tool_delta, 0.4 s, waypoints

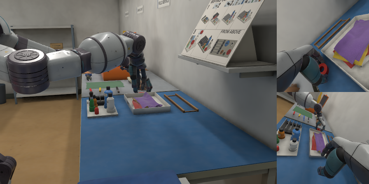R -9 281 1203, 0 100 1, 31 0 95, 44, tips 21 26 153, 30 90 154, 5 90 154. L 14 435 1682, 1 100 0, -99 1 12, 44, tips 22 -27 153, 30 -91 155, 5 -92 154. Base. Camera 455, 0 25 97, 100 2 0

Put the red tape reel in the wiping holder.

R500500501500500500501t500500500i500500500 L500502496500500500485t500495499i499504499m501503499 B500500500
